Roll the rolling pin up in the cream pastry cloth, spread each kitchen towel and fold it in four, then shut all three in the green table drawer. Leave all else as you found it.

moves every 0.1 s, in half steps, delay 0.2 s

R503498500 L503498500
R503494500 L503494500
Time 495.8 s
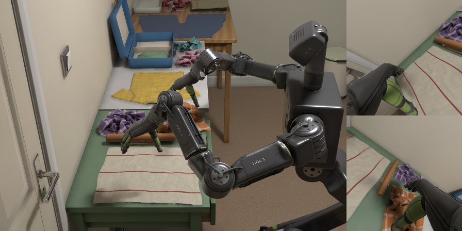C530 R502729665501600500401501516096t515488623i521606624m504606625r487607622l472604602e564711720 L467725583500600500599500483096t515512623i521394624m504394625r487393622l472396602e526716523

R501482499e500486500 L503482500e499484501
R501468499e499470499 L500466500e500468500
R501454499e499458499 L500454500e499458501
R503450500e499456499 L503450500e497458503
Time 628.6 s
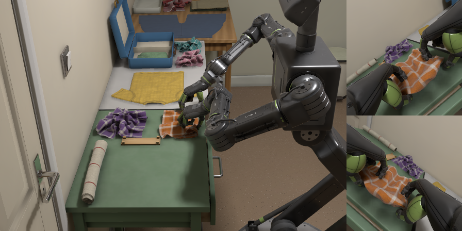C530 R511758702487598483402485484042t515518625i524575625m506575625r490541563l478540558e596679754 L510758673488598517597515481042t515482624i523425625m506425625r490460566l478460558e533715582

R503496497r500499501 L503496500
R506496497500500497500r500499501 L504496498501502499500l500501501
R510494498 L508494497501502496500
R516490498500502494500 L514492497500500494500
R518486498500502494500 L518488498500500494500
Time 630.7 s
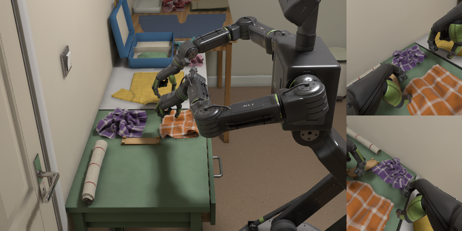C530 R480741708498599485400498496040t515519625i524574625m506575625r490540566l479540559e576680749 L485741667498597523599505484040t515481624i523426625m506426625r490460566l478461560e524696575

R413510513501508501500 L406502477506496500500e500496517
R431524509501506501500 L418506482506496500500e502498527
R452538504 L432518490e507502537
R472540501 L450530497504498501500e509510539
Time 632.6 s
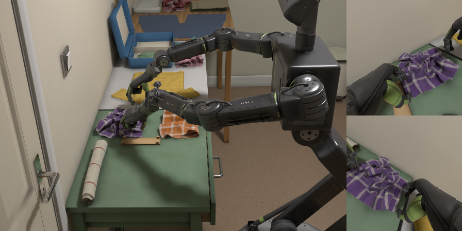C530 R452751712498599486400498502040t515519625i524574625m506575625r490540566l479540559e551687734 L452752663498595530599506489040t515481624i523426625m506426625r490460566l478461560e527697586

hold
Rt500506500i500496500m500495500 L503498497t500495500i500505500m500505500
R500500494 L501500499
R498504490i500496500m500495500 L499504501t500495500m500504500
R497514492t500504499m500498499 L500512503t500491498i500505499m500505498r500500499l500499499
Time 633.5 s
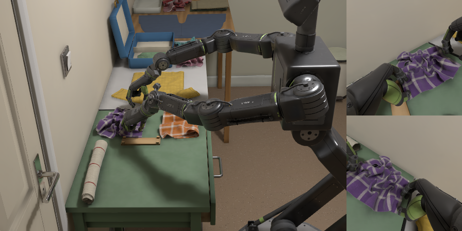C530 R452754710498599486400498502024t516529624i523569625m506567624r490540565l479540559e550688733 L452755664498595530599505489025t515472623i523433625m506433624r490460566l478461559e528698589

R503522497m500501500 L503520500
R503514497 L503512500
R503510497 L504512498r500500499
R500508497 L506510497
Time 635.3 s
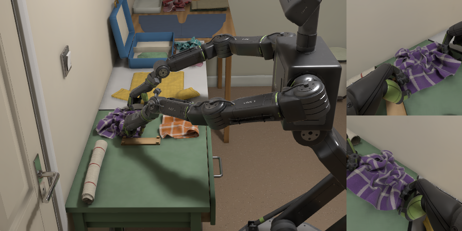C530 R451762710497599486400498502021t515527625i524563625m506563625r490540566l479539560e548693730 L452760665498595530599506489016t516469625i523439626m506437625r490460566l479461560e531700594

Rt500507499i500496500m500496500 Lt499495500i500506500m500504501
Rt500507500i500494500m500496501 Lt499494499i500506499m500505500
Rt500507499i500493499m500496500 Lt499494499i500507499m500505500
Rt500508499m500496500 Lt500495500i500506499m500505500
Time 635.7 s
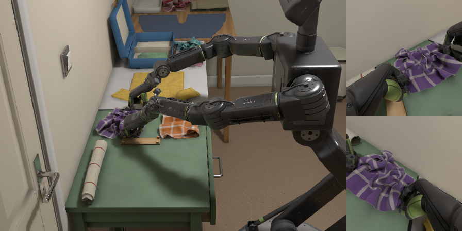C530 R451762710497599486400497502012t515530625i524558626m506557625r490540566l479539560e548693730 L451760665497595530599507489005t515464625i524446626m507441625r490460566l479461560e530700594

Ri500494499m500495500 Lt500495500i500505499m500505500
Rt500504499i500494499m500495500 Lt500493500m500506500
Ri499499500m500495500 Lt500492499m499507499
Rm500495500 Lt500489496i498506498m499506497l500500499
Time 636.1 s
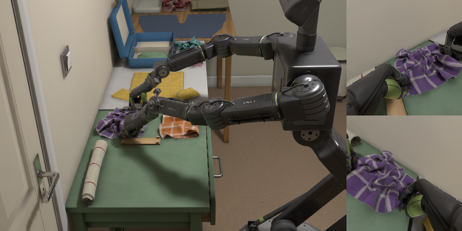C530 R451762710497599486400497502006t515532625i525553626m507552625r490540566l479539560e548693730 L451760665497595530599507489000t515462626i525451625m507444626r490460566l479461560e530700594

Rt502520494i497492497m499494497r500500499l500500499 Lt502472488i495513495m498514493r500500498l500500498
Rt504535485i496483493m498489492r500500497l500500497 L507512496499500499500t505459477i492520490m498520488r500500497l500500497
Rt506544475i494479489m498484488l501500497 L507510496t506456473i491522488m498521487r500500497
R506508500t505541477i493483491r500500497 L506508494t507460475m499520488r500500497l501500497
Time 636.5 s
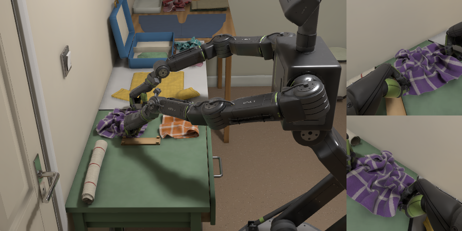C530 R451762710497599486400497502000t515536624i523549625m506548624r490540566l479540559e548693730 L451760665497595530599507489000t515456624i524453625m506447625r490460565l479461558e530700594

R506496500i492485492m498484490r500500497l501501498 L504496496r500500497
R506482500i493483491r500500497l500500498 L504482496t507463476r500500497l501499498
R503464500t506540477m498483490r500500497l500500498 L503464497i493516491r500500497l500500498
R503448497i493482490r500500497l500500498 L504450496t505469482i494513493m499517491l500500498
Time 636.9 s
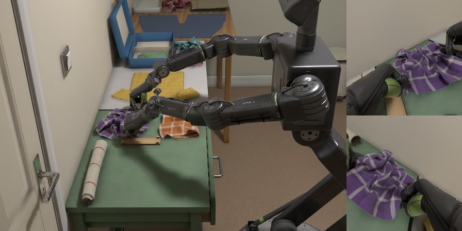C530 R452762710498599486400498502000t515539624i524548625m506548623r490540562l479540556e549692730 L452760665498596529599506489000t514453623i523456624m506447625r490460561l479460555e530700593

R504450496m498482489l500501498 L506450497t504477488i496510495m499513493r500499497l500500498
R503458497r500501498l500501498 L504460496t503484493i497507497m500510496l500499498
R501476499l500501498 L503476497l500499498
Rr500501498 Li497509496m503508496r499499499
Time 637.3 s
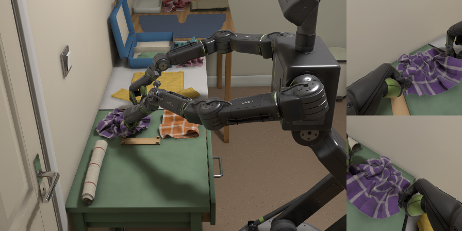C530 R452753710498599486400498502000t515539624i524548625m506548624r490540558l479541553e550689733 L452751665497596529599506489000t513452623i522454624m502449624r490460558l479460552e527697589

Rr499501499l500501499 Lm500509495l500499499
R503498497r499501499 Li496509496r500498499
Rr500502499 L504496498
hold
hold
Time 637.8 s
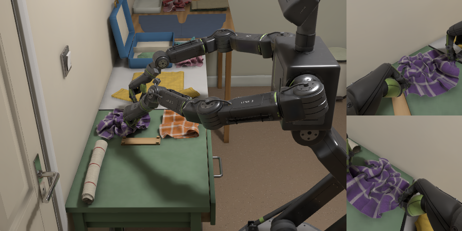C530 R451751710498599486400498502000t515539624i524548625m506548624r490542556l478542551e550688733 L452749665498596529599506489000t515452623i524454624m506448625r490457556l478458551e527696588

L503498497
R504494498r499500500 L503496497
R503488500 L503490494
R501478501 L501478493
R502466504 L503466491
R503454508503500500500 L503456489499500501500e488466483
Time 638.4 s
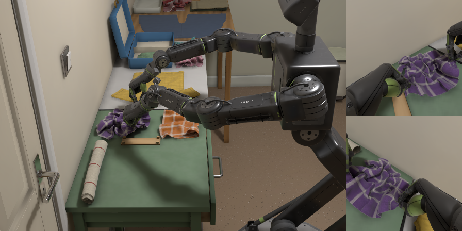C530 R451750710498599486400498502000t515539624i524548625m506548624r490543556l478542551e550687733 L452748664498596529599506489000t515452623i525454624m506448625r490457556l478458551e527696587

R502440513 L502444486e484458482
R500430514501498501500 L501434482497500503500e487460479
R502418516503498503500 L501424479497500503500
R502410516504498501500e502464504 L499416475497498503500
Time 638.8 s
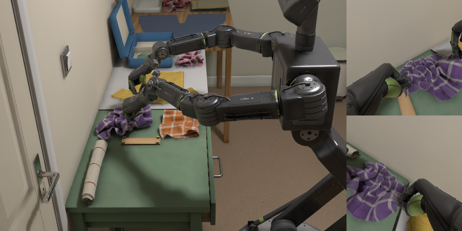C530 R451739713498599487400498502000t515539624i524548625m506548624r490543556l478542551e551684735 L451738662497596529599507489000t515452623i525454624m506448625r490457556l478458551e524690583

R502406516e501462501 L499410472497498503500
R502406516503498503500e497466500 L498408468497500503500e494464478
R500408514e496468496 L498408465497500503500
R500408511503500503500 L498410462496500502500
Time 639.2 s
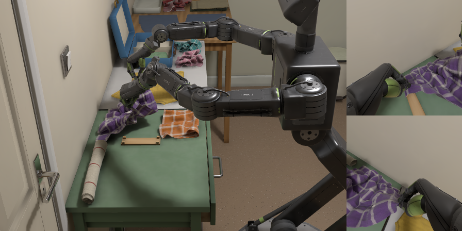C530 R451720717496599489400496501000t515539624i524548625m506548624r490543556l478542551e552676736 L451720657494596526599509489000t515452623i525454624m506448625r490457556l478458551e521681577

R500410508503498503500 L496410460496500502500
R500414503504498504500 L496414455497500503500
R498420493503498506500 L496422449497500503500
R497430480503500506500i493481490 L494430439497500503500
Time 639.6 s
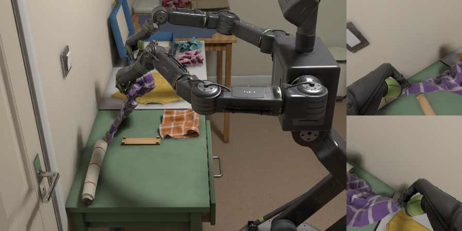C530 R450701720494599491400494499000t515539624i524548625m506548624r490543556l478542551e552669736 L449701649492597524599511489000t515452623i525454624m506448625r490457556l478458551e521673571

R495440470503500506500 L494440434496500504500e503468459
R495448459503498506500 L493450427497500506500
R494458448503498506500 L492458421497500506500
R493470435502498507500 L491470414499500504500
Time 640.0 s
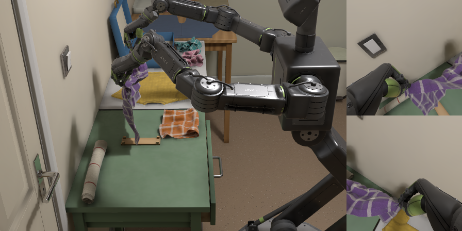C530 R449687716490599494401490499000t515539624i524548625m506548624r490543556l478542551e550664733 L447687635489597521598514489000t515452623i525454624m506448625r490457556l478458551e521665563

R491476425503498508500e481482479 L491478408497500506500
R489482418503498508500 L489484404497500506500
R491486414503498508500 L489488404497500506500
R489492413503498508500 L489494404497498506500e518504440
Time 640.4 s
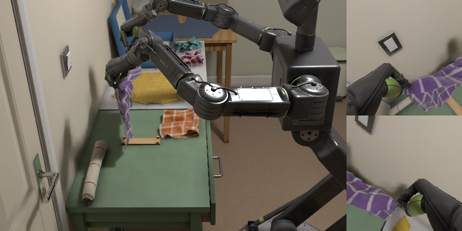C530 R446681702485599496401485497000t515539624i524548625m506548624r490543556l478542551e547660730 L445681616485597519598517489000t515452623i525454624m506448625r490457556l478458551e523664549

R489496413502500507500 L489498404497498506500e523506439
R488500411502500507500 L491500403497500506500e521510443
R488504408502498507500 L489504404499500504500
R486510407502498507500 L486510404500500506500
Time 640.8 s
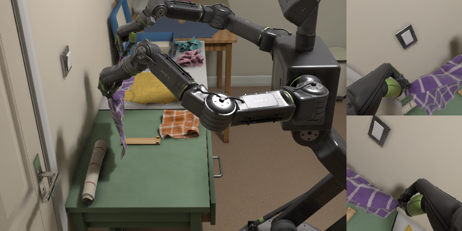C530 R443680683480598497402479496000t515539624i524548625m506548624r490543556l478542551e542658724 L441680596480596517597522489000t515452623i525454624m506448625r490457556l478458551e527665535

R486512407503500506500 L486514404499500507500
R486514410503500506500 L488514406497498506500
R488514411502500507500 L489512410497498506500
R489514418502500507500e473502441 L491512417497500506500
